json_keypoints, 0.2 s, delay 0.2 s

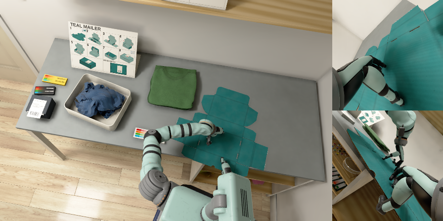R 371 -48 -2, 33 17 -93, 82 44 37, 32, tips 13 9 91, 13 69 91, 5 37 63. L 528 41 10, 0 -1 -100, -67 74 -1, 62, tips 10 12 102, 11 -88 104, 5 -37 62. Base. Camera -124 168 1496, 41 13 -90, 39 -92 5
{"right": {"points": [331.6, -67.9, 109.3, 349.7, -59.0, -11.8, 392.2, -36.5, 7.2], "thumb": [13.0, 8.9, 91.0], "index": [13.1, 69.4, 91.4], "middle": [5.0, 36.8, 62.6]}, "left": {"points": [527.6, 42.2, 130.2, 500.5, 71.9, 9.8, 555.5, 10.8, 10.5], "thumb": [10.3, 12.4, 102.2], "index": [11.0, -88.2, 103.8], "middle": [4.9, -36.6, 62.5]}, "base": [0.0, 0.0, 0.000]}

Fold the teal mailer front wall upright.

{"right": {"points": [365.7, -63.1, 149.9, 374.7, -57.8, 27.6, 418.5, -34.8, 42.7], "thumb": [12.9, 8.9, 90.9], "index": [13.1, 69.5, 91.3], "middle": [5.7, 36.8, 62.2]}, "left": {"points": [528.7, 41.5, 118.0, 501.7, 70.6, -2.0, 554.6, 11.8, -2.1], "thumb": [14.3, 9.3, 103.6], "index": [13.9, -89.4, 103.8], "middle": [4.9, -36.6, 62.4]}, "base": [0.1, -0.1, 0.000]}
